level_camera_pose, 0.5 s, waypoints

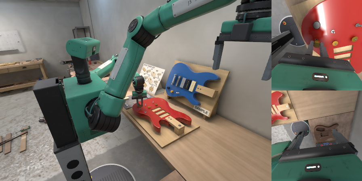R 271 113 346, 0 100 0, 49 0 -87, 110. L -1 550 922, 0 100 0, 100 0 7, 22. Base. Camera 655, -3 41 91, 100 6 0
R568528336500600500549500413110 L500637481500600500600500507022 B500500500

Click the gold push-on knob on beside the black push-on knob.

L500641481500600500600500507000
